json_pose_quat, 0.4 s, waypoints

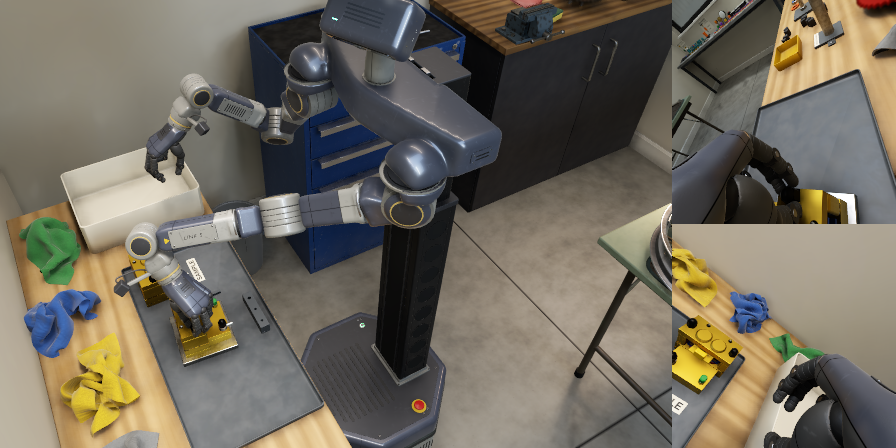R 430 -367 237, 0 0 -100, 100 0 0, 29, tips 15 25 124, 24 69 125, 6 68 125, -10 40 66, -21 39 59. L 526 36 117, 0 -1 -100, 46 -89 0, 13, tips 15 -31 125, 24 -59 126, 6 -60 126, -10 -40 66, -22 -39 60. Base. Camera 638 915 1272, -34 -62 -71, -88 48 0
{"right": {"position": [0.430, -0.367, 0.237], "rotation": [0.002, 0.707, 0.707, 0.001], "gripper": 0.029, "thumb": [0.015, 0.025, 0.124], "index": [0.024, 0.069, 0.125], "middle": [0.006, 0.068, 0.125], "ring": [-0.010, 0.040, 0.066], "little": [-0.021, 0.039, 0.059]}, "left": {"position": [0.526, 0.036, 0.117], "rotation": [0.002, 0.972, 0.234, -0.003], "gripper": 0.013, "thumb": [0.015, -0.031, 0.125], "index": [0.024, -0.059, 0.126], "middle": [0.006, -0.060, 0.126], "ring": [-0.010, -0.040, 0.066], "little": [-0.022, -0.039, 0.060]}, "base": [0.000, 0.000, 0.000]}

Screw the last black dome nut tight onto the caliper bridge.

{"right": {"thumb": [0.015, 0.024, 0.124], "middle": [0.006, 0.069, 0.125]}, "left": {"position": [0.526, 0.036, 0.116], "rotation": [0.004, 1.000, -0.023, -0.001], "gripper": 0.000, "thumb": [0.016, -0.047, 0.120], "index": [0.023, -0.054, 0.124], "middle": [0.006, -0.053, 0.122], "ring": [-0.010, -0.040, 0.063], "little": [-0.020, -0.039, 0.056]}}
